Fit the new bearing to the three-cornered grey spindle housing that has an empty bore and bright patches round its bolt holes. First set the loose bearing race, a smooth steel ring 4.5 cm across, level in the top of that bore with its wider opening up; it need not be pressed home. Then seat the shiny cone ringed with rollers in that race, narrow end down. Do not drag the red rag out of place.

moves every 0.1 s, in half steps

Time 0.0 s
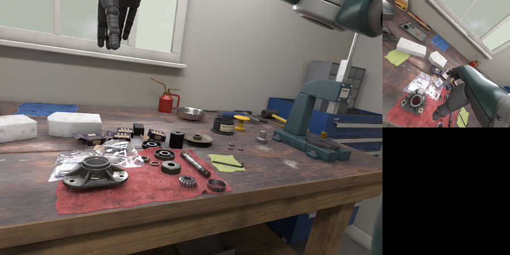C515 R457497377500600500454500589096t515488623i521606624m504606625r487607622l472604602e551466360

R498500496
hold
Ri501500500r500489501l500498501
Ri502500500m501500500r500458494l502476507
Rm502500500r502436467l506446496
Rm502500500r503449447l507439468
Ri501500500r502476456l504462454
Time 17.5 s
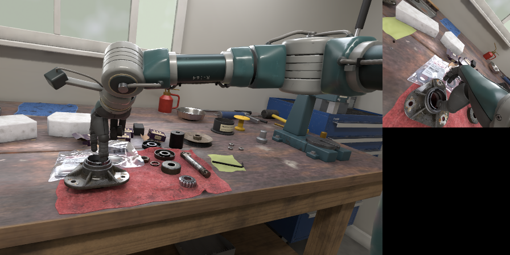C515 R455555380499600502454498589054t515512624i524581626m506582626r490540566l479539559e550494363

R495498498
R491498500
R489500500t500501500
R493500499
hold
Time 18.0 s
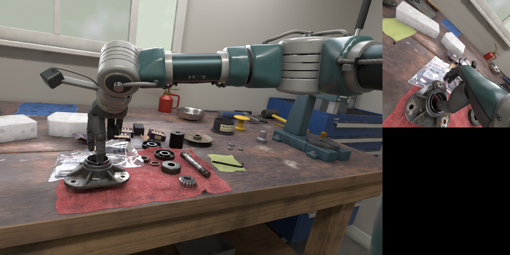C515 R453555380499600502454498589055t515512624i524581626m506582626r490540566l479539559e548494363

hold
R499482498
R504464498
R528456499
R555462500
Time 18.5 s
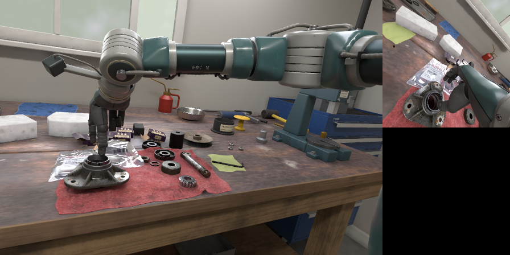C515 R456549380499600502454498589054t515512624i524581626m506582626r490540566l479539559e551491364

R581478501501502502500
R597494503
R604504502
R604508502
R601518501
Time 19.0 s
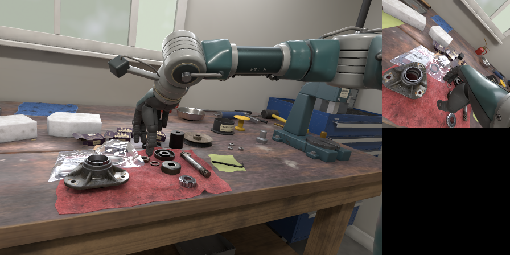C515 R481547382498600503455497589054t515512624i524581626m506582626r490540566l479539559e576489368

R597526501
R586530502
R572528501
R553520501
R535512500
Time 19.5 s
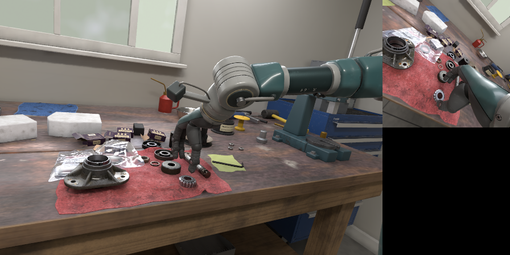C515 R503554383498600503455497589054t515512624i524581626m506582626r490540566l479539559e598492366

R516506497
hold
hold
R499518498
R499534498
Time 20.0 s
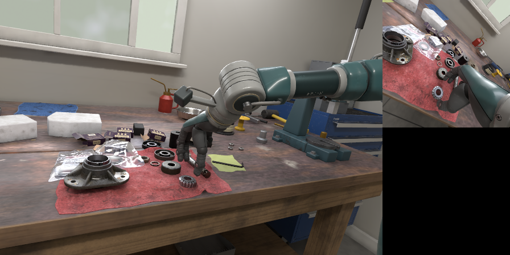C515 R505557383498600502455497589054t515512624i524581626m506582626r490540566l479539559e600493366

R499540498499498498500
R498536496
R498528496
R501520497
hold
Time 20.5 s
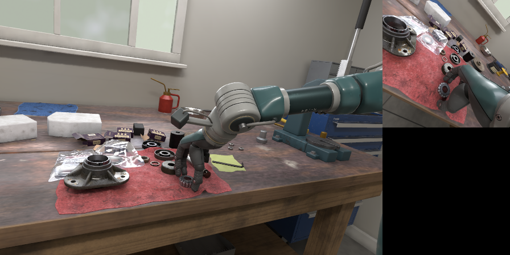C515 R505566383499600502454498589054t515512624i524581626m506582626r490540566l479539559e599497366

R499502498
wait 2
Rt500503500i500497500m500497500
Rt500508500i500492500m500491500
Rt500512500i500488500m500487500
Rt500511500i500489500m500489500
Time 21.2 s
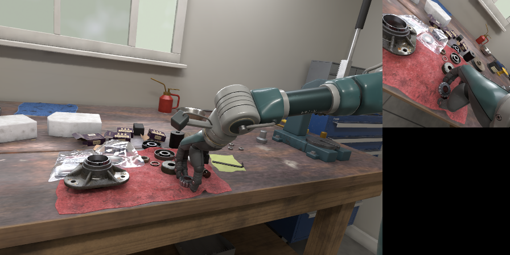C515 R505566383499600502454498589040t515519624i524574626m506574626r490540566l479539559e598497366

Rt501506499i499496499m500496498r500501499
Rt501514497i499492498m500492497r500500497l500500498
R500496496t502522494i498489497m500489496l501500497
R500486496r500500497
R499476498r500500497l501501497
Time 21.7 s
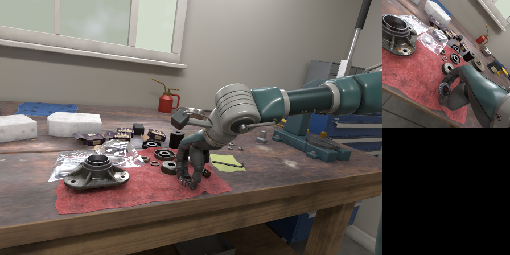C515 R505565383499600502454498589033t515523624i524571625m507571625r491540563l479539557e599497366

R499472498r500500497
R498472496r500500497l500500498
R498482496r500500497l500500498
hold
Rr499501498l500501498
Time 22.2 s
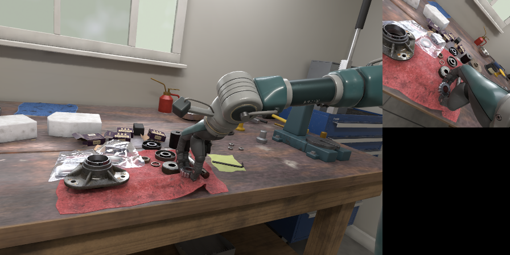C515 R505560383499600502454498589033t515524624i524571625m507571625r491540559l479540553e599495366

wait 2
Rr500501499l500501499
hold
R498496496507500490500
R492496492519500470500r500501499
R487498490529500452500
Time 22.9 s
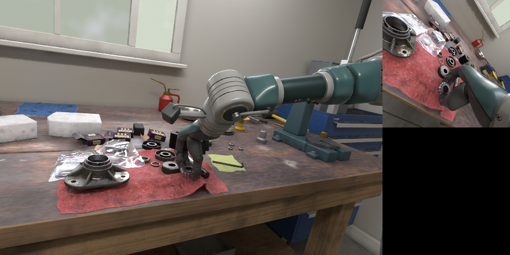C515 R505560383513598511454496589033t515524624i524571625m507571625r490542557l478542552e594494367

R486500489533500446500e387476512
R489498490534500448500
R490498491534500448500
R490502491533500446500
R490502491533500446500
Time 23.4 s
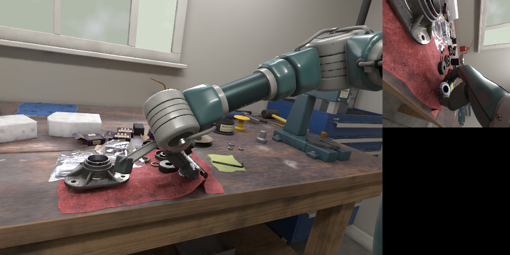C515 R504560382557573538451493587033t515524624i524571625m507571625r490542556l478542551e563490367

R492504491534500448500
R492504491532500449500e390496463
R494502492527502457500
R496498495515502478500
R501500497504500494500
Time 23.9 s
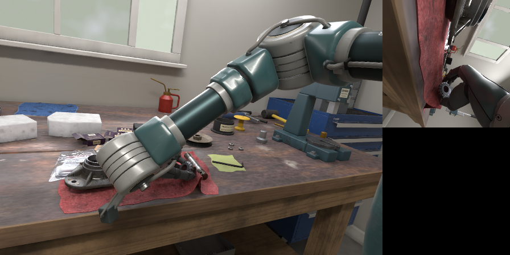C515 R503560382576540550448491585032t515524624i524571625m507571625r490542556l478542551e540491359

hold
hold
hold
hold
R502498499487500519500
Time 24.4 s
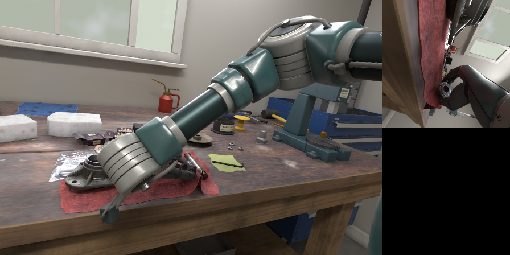C515 R503560382576542550448491585032t515524624i524571625m507571625r490542556l478542551e540491359

R504496500476500539500
R507494501471500548500
R506498499471500548500
R504500500470500550500
R502504499468500551500e602510519
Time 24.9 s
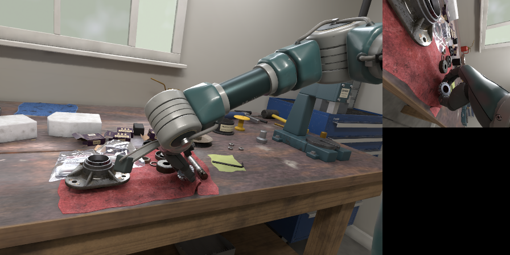C515 R503561382547583532452493587032t515523624i524571625m507571625r490542556l478542551e562486367

R503504501469502553500
R504506500467502554500
R504510500465500555500
R506516499467500554500
R504514500480500535500
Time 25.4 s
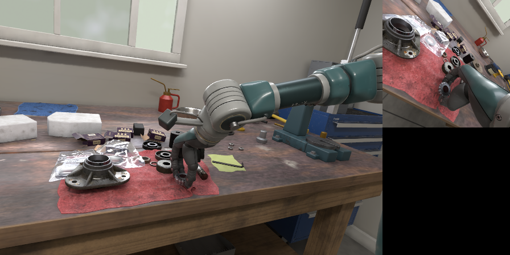C515 R503565382501600503455498589032t515523624i524571625m507571625r490542556l478542551e592492367

R501510497
hold
R497502497500500500500
hold
hold
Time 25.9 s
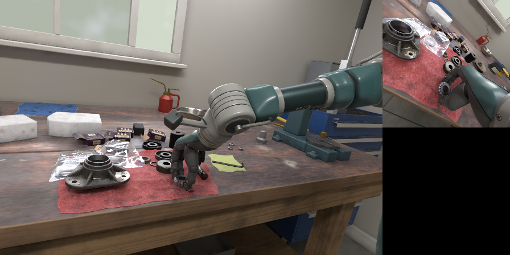C515 R503566381499600502454498589032t515523624i524571625m507571625r490542556l478542551e595494367

hold
hold
R499492498
R499484498
R498474496
R498472496
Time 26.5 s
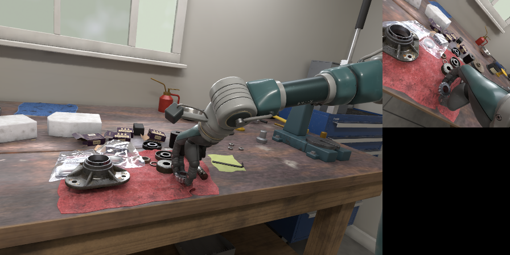C515 R503562381499600502455498589032t515523624i524571625m507571625r490542556l478542551e595492367

R499480498
hold
hold
hold
R498488495
R494476492501500497500
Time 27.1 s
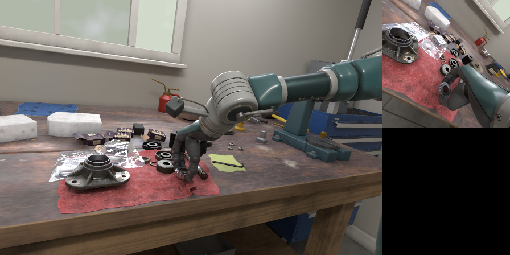C515 R503560381499600502455498589032t515523624i524571625m507571625r490542556l478542551e595491367

R490470491
R487472490
R492482492
R498492495
hold
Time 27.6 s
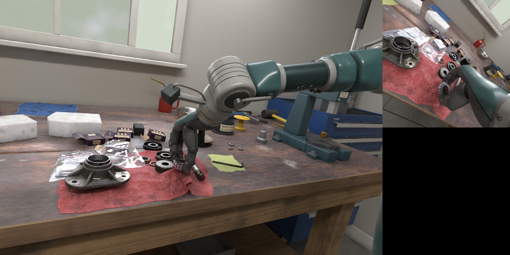C515 R501555380500600502454498589032t515523624i524571625m507571625r490542556l478542551e594488367

hold
hold
R507498501489500525500
R514498507477500547500
R521498508472500556500
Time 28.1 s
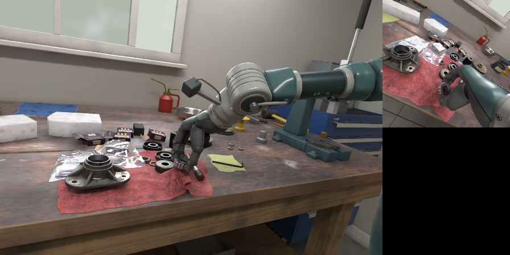C515 R502555381478597491455498589032t515523624i524571625m507571625r490542556l478542551e604491365

R518500507473500558500
R514502507473500558500
R514502507470500557500
R517502508470500557500e554516468
R516500506471502559500e534504478
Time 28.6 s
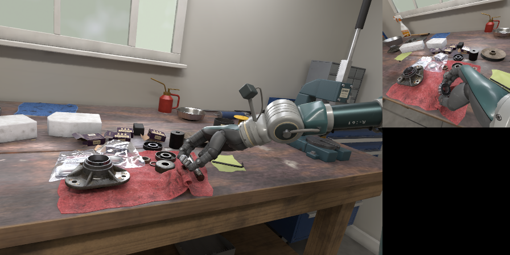C515 R505554383433567467455499589032t515523624i524571625m507571625r490542556l478542551e623499355

R515500504471502559500e512490493
R513502505473502558500e491482508
R512502503474500560500e480500513
R511500504474500555500
R507498497482498534500
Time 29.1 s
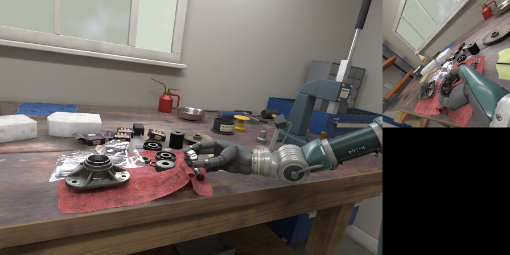C515 R507553384411516457456500590032t515524624i524571625m506571625r490542556l478542551e622500356

R502496495495500513500
hold
hold
hold
hold
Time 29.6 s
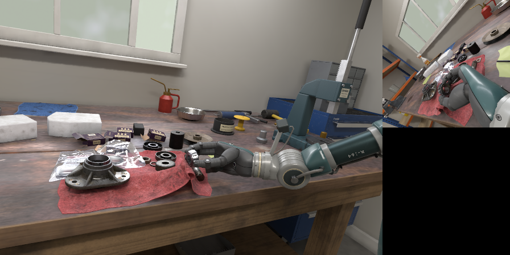C515 R508553384411513457457500590032t514524624i524571625m506571625r490542556l478542551e621501356

R498498496
hold
hold
hold
R498500496515500469500
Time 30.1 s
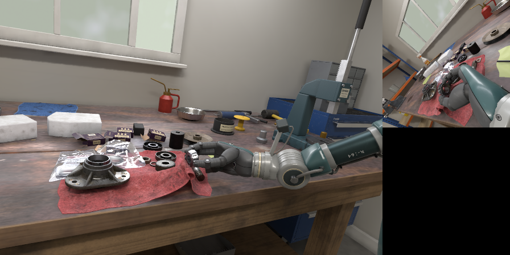C515 R507554384411517457456500590032t514524624i524571625m506571625r490542556l478542551e621501356

R498500496529500441500
R498498496534500433500
R495504493533498431500
R495508493535498430500
R494508496537500429500
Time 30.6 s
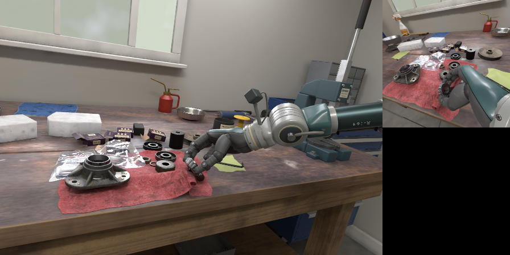C515 R508557384442577473455498589032t515523624i524571625m506571625r490542556l478542551e625498354

R494508496537502429500
R493508494537500429500
R492506492536500427500
R490500493537500425500e382458545
R493500494536502423500
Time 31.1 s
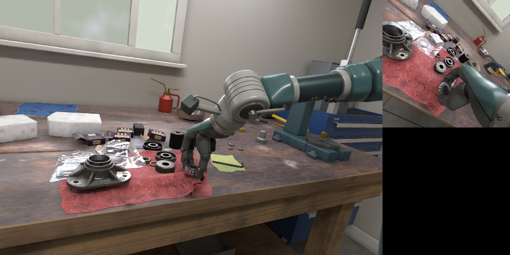C515 R508559385505600505454498589032t515523624i524571625m507571625r490542556l478542551e602491365

R494500496539502424500
R493502494539500424500
R495502493539500424500
R495506493537500425500
R496506495536500427500
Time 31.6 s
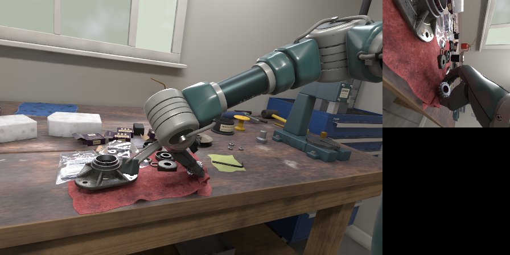C515 R508559385566566536452499588032t515523624i524571625m507571625r490542556l478542551e562486367

R498504496523502453500
R502500495510502483500
hold
hold
hold
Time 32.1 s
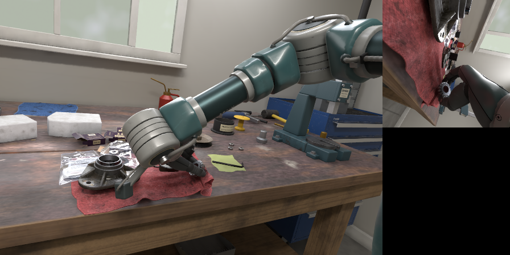C515 R509559385575553540453499588032t515523624i524571625m507571625r490542556l478542551e551487364

hold
hold
hold
R502498499483500536500
R504500500466500567500
R510500502465500570500
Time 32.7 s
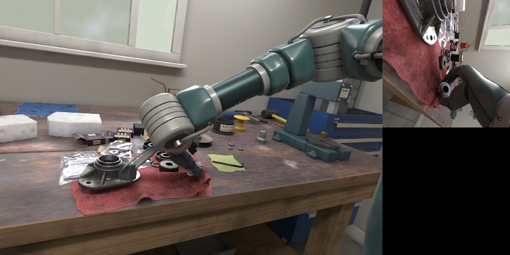C515 R509560385559574532453499588032t515523624i524571625m507571625r490542556l478542551e564486367

R506504499471500559500
R500506500475500552500
R500508500474500551500
R504512500473500553500
R509514500475500552500
